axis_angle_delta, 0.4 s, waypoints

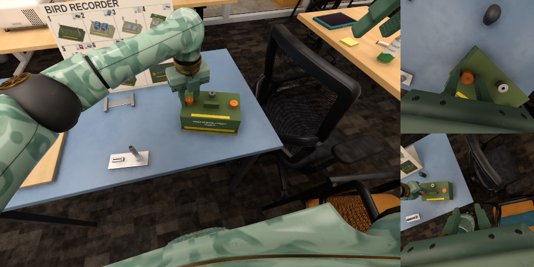R 364 -330 358, 34 -5 -94, -17 -98 -1, 34. L 543 -68 91, 4 2 -100, 18 -98 -1, 34. Base. Camera 171 -16 471, 53 -12 -84, -23 -97 0

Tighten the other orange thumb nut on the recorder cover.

right position: 0.2 1.4 -0.8
left position: -0.3 0.5 2.3; rotation: 0.79 0.37 -0.49 0.4; gripper: 3.4
base: 0.0 0.0 0.0
